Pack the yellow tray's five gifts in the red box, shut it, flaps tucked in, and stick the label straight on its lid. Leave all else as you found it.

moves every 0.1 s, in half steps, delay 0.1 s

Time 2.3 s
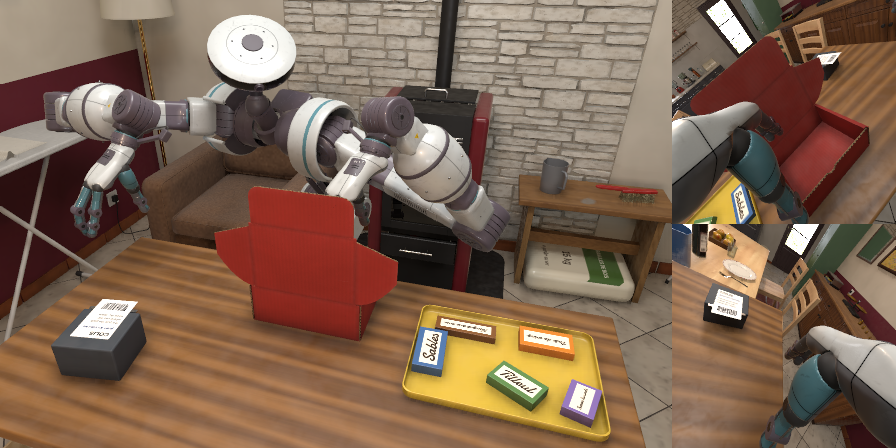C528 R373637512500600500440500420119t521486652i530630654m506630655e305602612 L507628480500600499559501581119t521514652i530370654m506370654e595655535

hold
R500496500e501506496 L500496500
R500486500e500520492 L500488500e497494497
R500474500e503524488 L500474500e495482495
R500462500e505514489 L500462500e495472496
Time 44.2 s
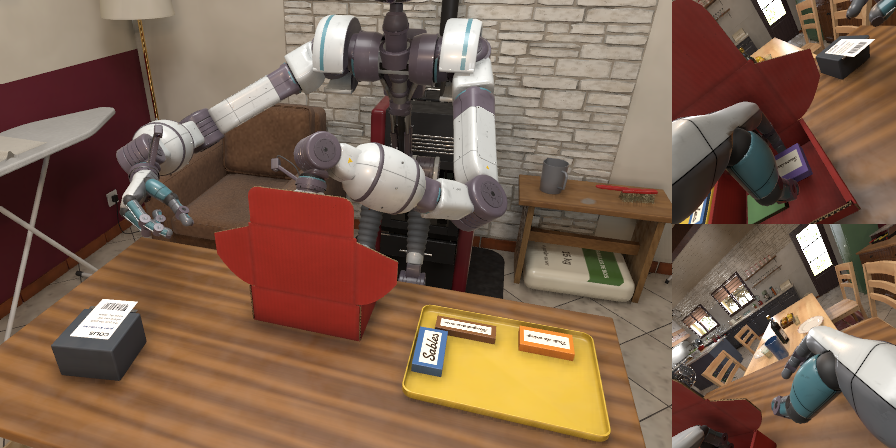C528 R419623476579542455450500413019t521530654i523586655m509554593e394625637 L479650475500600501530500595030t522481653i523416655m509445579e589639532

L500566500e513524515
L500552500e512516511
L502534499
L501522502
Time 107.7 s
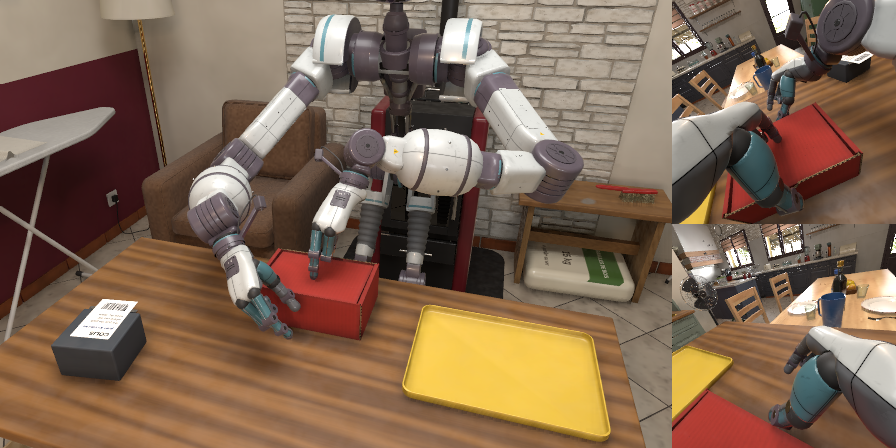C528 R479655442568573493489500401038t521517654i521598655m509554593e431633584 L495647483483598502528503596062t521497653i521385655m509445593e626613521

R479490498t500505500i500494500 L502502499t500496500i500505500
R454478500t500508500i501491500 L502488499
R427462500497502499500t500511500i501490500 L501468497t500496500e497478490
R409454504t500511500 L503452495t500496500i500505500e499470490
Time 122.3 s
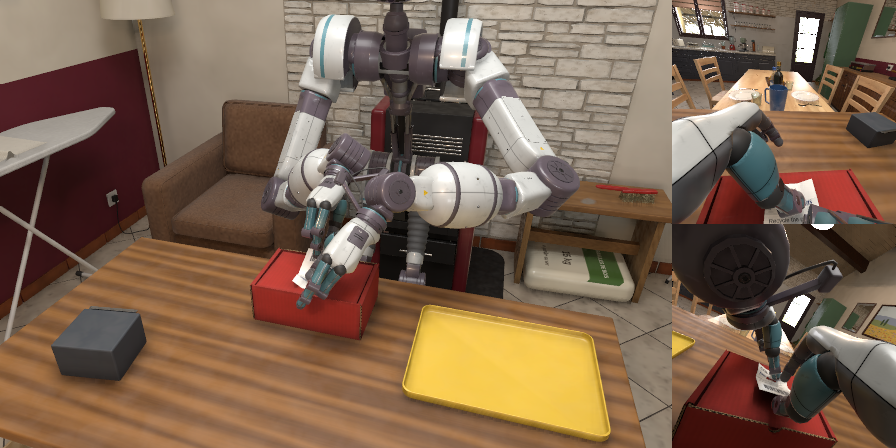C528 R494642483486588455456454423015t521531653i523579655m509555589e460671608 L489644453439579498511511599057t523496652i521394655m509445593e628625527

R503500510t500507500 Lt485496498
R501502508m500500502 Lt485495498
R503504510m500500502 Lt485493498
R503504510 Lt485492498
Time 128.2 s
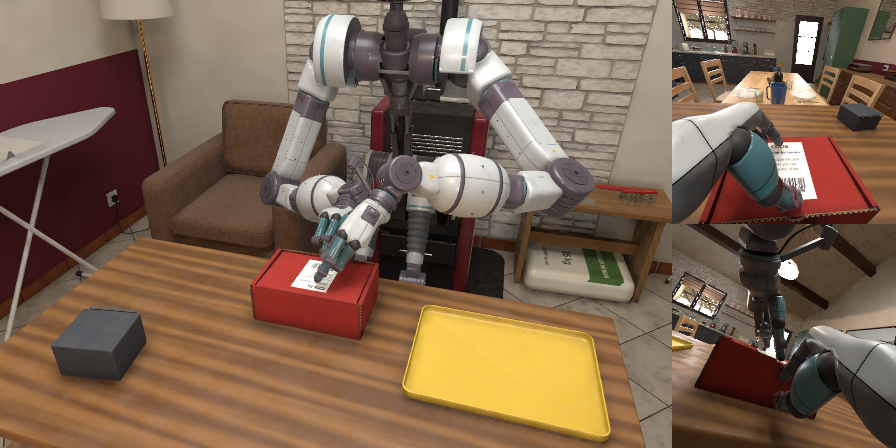C528 R497660501478564427462425446008t522538653i523578655m509555593e454681645 L496645474440580496511513599054t519493653i521394655m509445593e641629534

R499466530 L506456498t496501499
R476450531e471488509 L518450492t505496501
R450438527e451478505 L536454486500502500500t508494501
R428432519e436470504 L559458475
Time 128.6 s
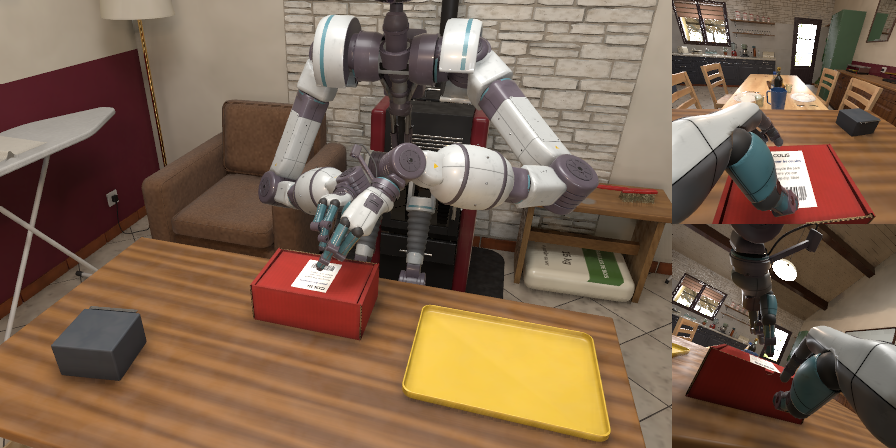C528 R495652507477564427462425446008t522538653i523578655m509555593e452681647 L498637474440580496511514598054t516494653i521394655m509445593e642626532

R425434516e436468504 L582466467
R420438511e433464507 L595470461
R415444508e430460510 L599468460
R409452504e427456515 L597468461
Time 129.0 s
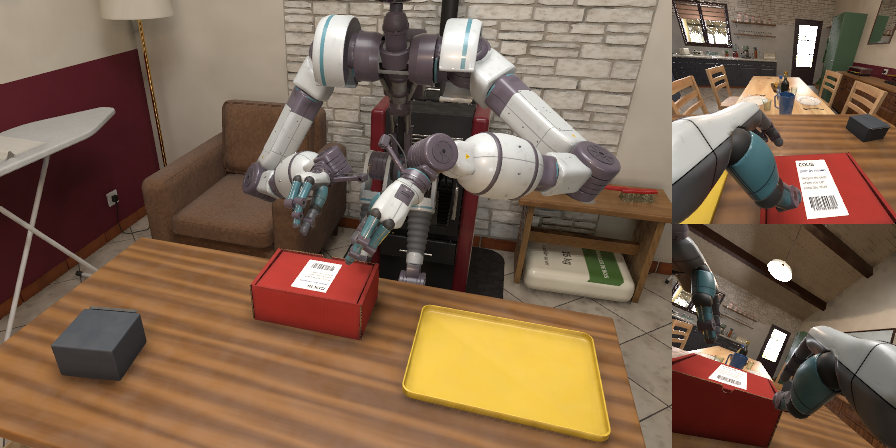C528 R479639509478564427462425446008t522538653i523578655m509555593e439675648 L514629467440580496512514598050t521490653i521394655m509445593e654619535

R406458501e428452519 L593472462
R403460498e429450521 L579476466
R405462499e432450524 L561480474
R420470498e444456522 L534492487
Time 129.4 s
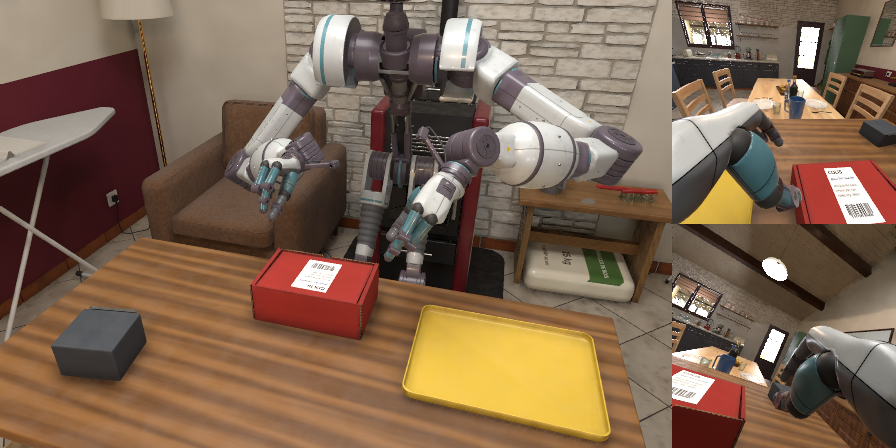C528 R458630510478565427462425445008t522538653i523578655m509555593e421663652 L533623460440580496512514598050t521490653i521394655m509445593e669610540

R441476498
R466488498
hold
hold
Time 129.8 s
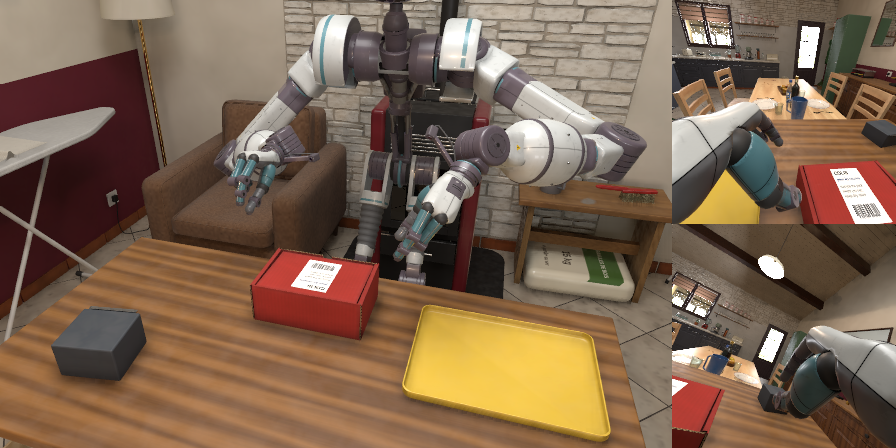C528 R450627509478565427462425445008t522538653i523578655m509555593e416658654 L534623460440580496512514598050t521490653i521394655m509445593e670609541

hold
hold
R501500502
R499498504
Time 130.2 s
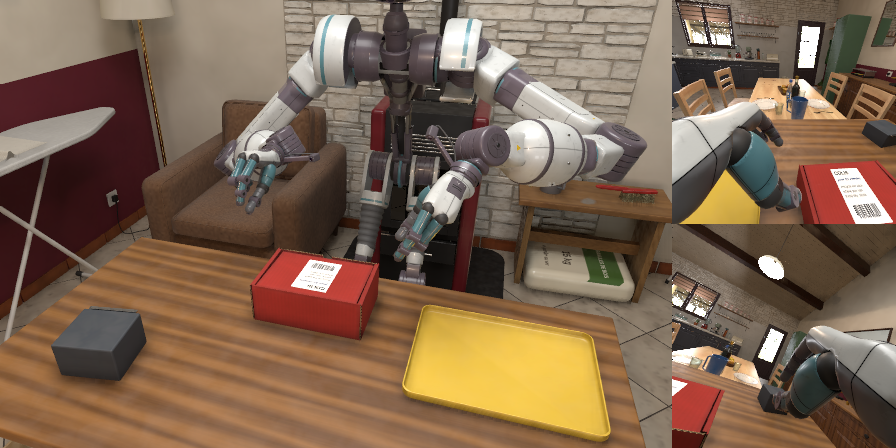C528 R450626509477565427462425446008t522538653i523578655m509555593e416658654 L534623460440580496512514598050t521490653i521394655m509445593e670609541

R499498504
hold
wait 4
R501500502
hold
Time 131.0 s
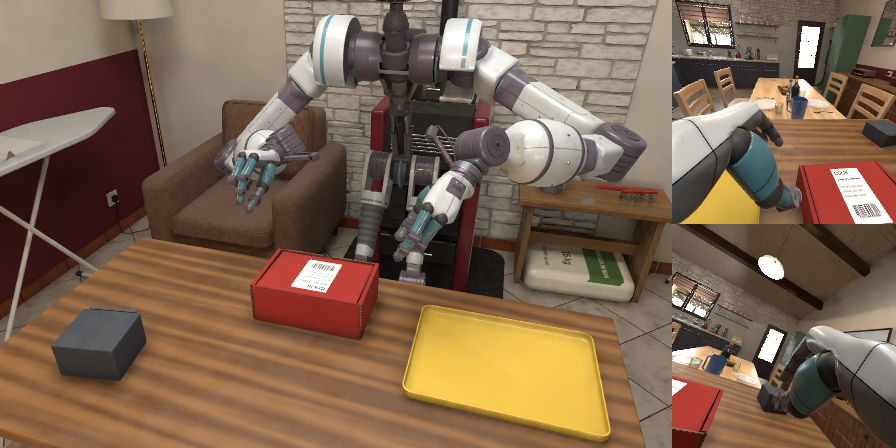C528 R450626510477564427462425446008t522538653i523578655m509555593e415658655 L534623459440580496512514598050t521490653i521394655m509445593e670609541

hold
hold
hold
hold
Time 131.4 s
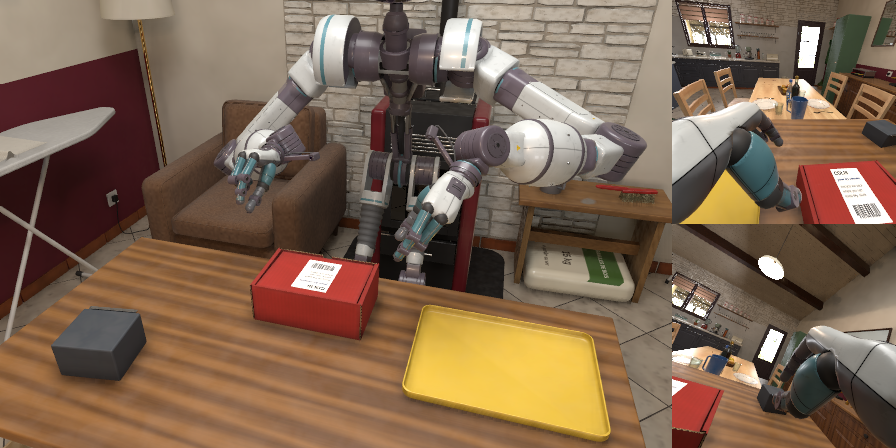C528 R450626510477564427462425446008t522538653i523578655m509555593e415658655 L534623460440580496512514598050t521490653i521394655m509445593e670609541

hold
hold
hold
hold
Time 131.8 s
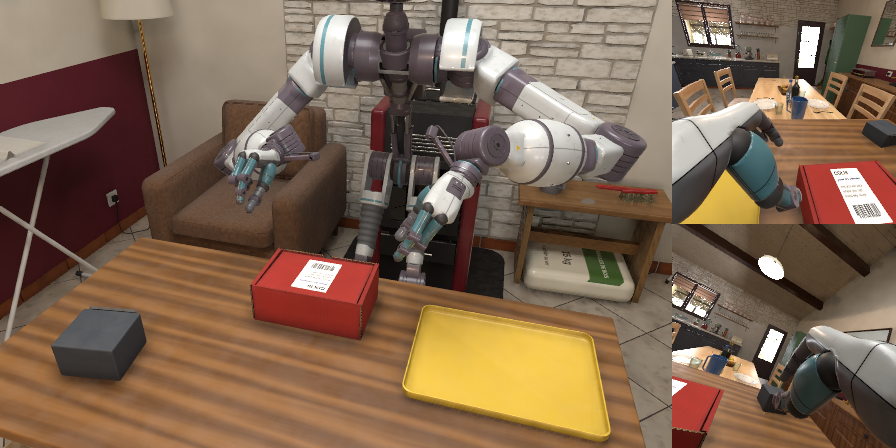C528 R450626510477564427462425446008t522538653i523578655m509555593e415658655 L534623460440580496512514598050t521490653i521394655m509445593e670609541

done
